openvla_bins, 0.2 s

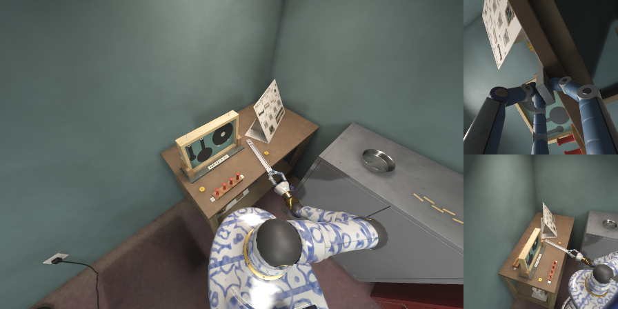R 248 115 958, -39 -72 58, -79 58 18, 12, tips 0 -11 145, 19 11 146, -8 3 145. Base. Camera 834, 0 -63 -78

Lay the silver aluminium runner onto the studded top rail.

128 128 128 128 128 128 59 128 118 129 136 133 128 118 134 129 128 128 128
